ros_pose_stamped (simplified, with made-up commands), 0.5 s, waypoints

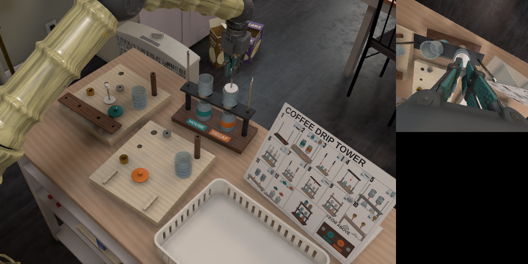R 873 -572 1166, 0 0 -100, -21 -98 0, 11. Base. Camera -210 -840 2089, 63 22 -75, 35 -94 2
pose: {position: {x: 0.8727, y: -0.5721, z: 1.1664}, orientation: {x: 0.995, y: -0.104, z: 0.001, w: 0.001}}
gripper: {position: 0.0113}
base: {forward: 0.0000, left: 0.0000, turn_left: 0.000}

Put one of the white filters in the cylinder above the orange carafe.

pose: {position: {x: 0.8730, y: -0.5718, z: 1.1572}, orientation: {x: 0.995, y: -0.104, z: 0.001, w: 0.001}}
gripper: {position: 0.0065}
